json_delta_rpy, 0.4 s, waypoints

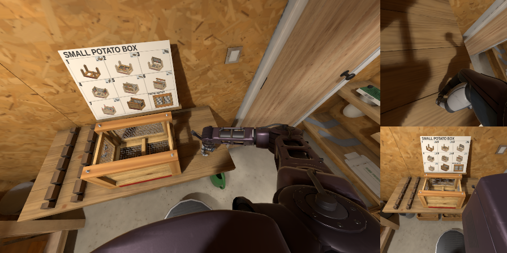R 403 -149 33, -27 38 -88, 54 -70 -47, 0, tips 13 32 104, 14 44 105, 6 37 53, -9 35 47, -18 35 43. Base. Head -11 54. Camera 122 -17 703, 57 -11 -81, -20 -98 0

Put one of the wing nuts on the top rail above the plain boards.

{"arm": {"position": {"x": 0.1, "y": 0.4, "z": 4.0}, "rotation": {"roll": -8.7, "pitch": -7.0, "yaw": 26.7}, "thumb": {"thumb_x": 2.0, "thumb_y": 10.1, "thumb_z": -4.0}, "index": {"index_x": 1.4, "index_y": -8.4, "index_z": -3.3}, "middle": {"middle_x": 0.0, "middle_y": 0.8, "middle_z": -0.6}, "ring": {"ring_x": -0.2, "ring_y": 0.0, "ring_z": -0.1}, "little": {"little_x": 0.3, "little_y": 0.0, "little_z": -0.1}}}
